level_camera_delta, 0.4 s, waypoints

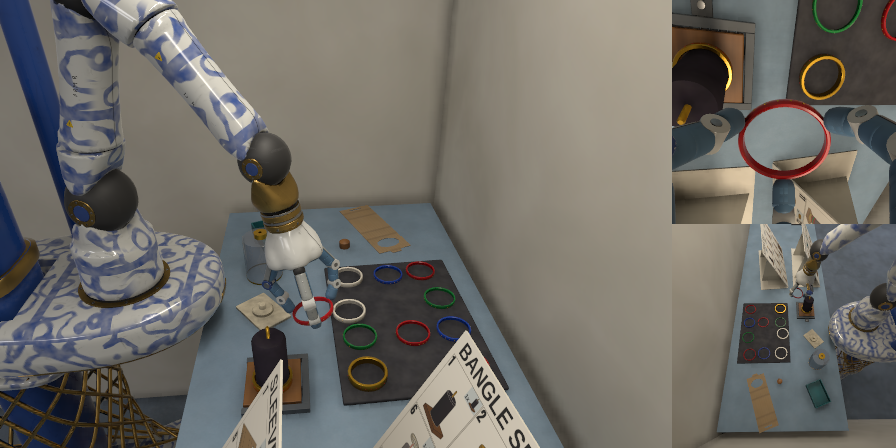R -48 497 604, 22 97 -7, 92 -23 -31, 64, tips 0 -39 146, 35 20 147, -35 20 146. Base. Camera 673, -1 50 87, 100 2 0

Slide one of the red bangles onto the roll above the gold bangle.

R432517493506498523485t500502500i495498499m504498499 B500500500
